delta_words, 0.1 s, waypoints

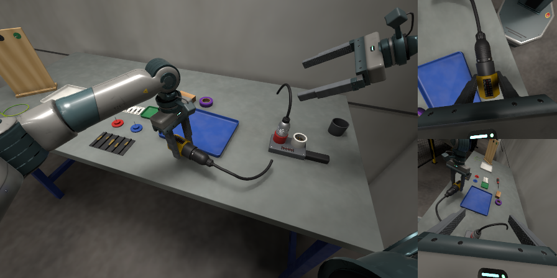R 273 278 523, -72 57 40, 32 -23 92, 128. L -86 493 453, 11 99 -3, -58 4 -81, 54. Camera 1386, 0 70 71, 100 0 0

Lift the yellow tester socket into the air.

R left 71 down 21 away 7 tipaway 5 ccw 1 L left 14 up 38 away 23 tipaway 7 ccw 9 tipright 3 close 10
